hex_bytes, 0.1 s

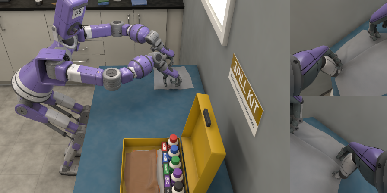R 156 1023 1412, 0 100 0, 100 0 0, 48, tips 15 15 125, 24 78 125, 6 78 125, -10 41 66. L 146 1002 1594, 1 100 0, -100 1 -1, 0, tips 19 -40 123, 23 -54 124, 7 -48 126, -10 -44 55. Base. Camera 1838, 0 62 78, 100 0 0

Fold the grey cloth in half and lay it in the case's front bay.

800800800800800800B34800800800800800800800800800800800800800800800800800800FF6800800800800800800800800800800800800800800800
